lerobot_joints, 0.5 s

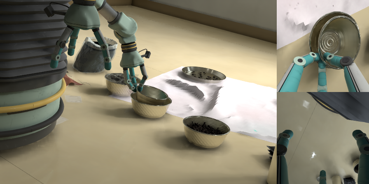R joints 43 5 -78 87 79 -113 23, 379 50 324, 0 0 -100, 0 100 0, 142, tips 0 -82 147, 71 41 147, -71 41 147. L joints -4 20 53 39 52 -48 134, 187 584 91, 31 12 -94, 87 35 34, 2, tips 0 10 147, 8 -5 146, -5 -5 146. Torso joints 13. Camera 1217 -794 656, -56 76 -32, 77 63 14
{"right_j1.pos": 42.5, "right_j2.pos": 4.5, "right_j3.pos": -78.3, "right_j4.pos": 86.9, "right_j5.pos": 79.2, "right_j6.pos": -112.7, "right_j7.pos": 23.2, "right_grip.pos": 100, "right_thumb_x.pos": 0.0, "right_thumb_y.pos": -81.8, "right_thumb_z.pos": 146.7, "right_index_x.pos": 70.7, "right_index_y.pos": 40.8, "right_index_z.pos": 146.7, "right_middle_x.pos": -70.7, "right_middle_y.pos": 40.8, "right_middle_z.pos": 146.7, "left_j1.pos": -4.0, "left_j2.pos": 19.8, "left_j3.pos": 52.9, "left_j4.pos": 38.5, "left_j5.pos": 52.4, "left_j6.pos": -47.6, "left_j7.pos": 134.3, "left_grip.pos": 1, "left_thumb_x.pos": 0.0, "left_thumb_y.pos": 10.1, "left_thumb_z.pos": 147.2, "left_index_x.pos": 7.8, "left_index_y.pos": -5.5, "left_index_z.pos": 145.7, "left_middle_x.pos": -5.0, "left_middle_y.pos": -5.2, "left_middle_z.pos": 146.0, "t1.pos": 13.3}

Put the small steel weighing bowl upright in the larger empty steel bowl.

{"right_j1.pos": 42.5, "right_j2.pos": 4.5, "right_j3.pos": -78.3, "right_j4.pos": 86.9, "right_j5.pos": 79.2, "right_j6.pos": -112.7, "right_j7.pos": 23.2, "right_grip.pos": 100, "right_thumb_x.pos": 0.0, "right_thumb_y.pos": -81.8, "right_thumb_z.pos": 146.7, "right_index_x.pos": 70.7, "right_index_y.pos": 40.8, "right_index_z.pos": 146.8, "right_middle_x.pos": -70.7, "right_middle_y.pos": 40.8, "right_middle_z.pos": 146.8, "left_j1.pos": -1.8, "left_j2.pos": 21.8, "left_j3.pos": 52.8, "left_j4.pos": 30.8, "left_j5.pos": 54.2, "left_j6.pos": -43.3, "left_j7.pos": 128.1, "left_grip.pos": 0, "left_thumb_x.pos": 0.0, "left_thumb_y.pos": 5.2, "left_thumb_z.pos": 145.3, "left_index_x.pos": 3.9, "left_index_y.pos": -2.3, "left_index_z.pos": 143.6, "left_middle_x.pos": -1.3, "left_middle_y.pos": -0.6, "left_middle_z.pos": 143.5, "t1.pos": 13.3}
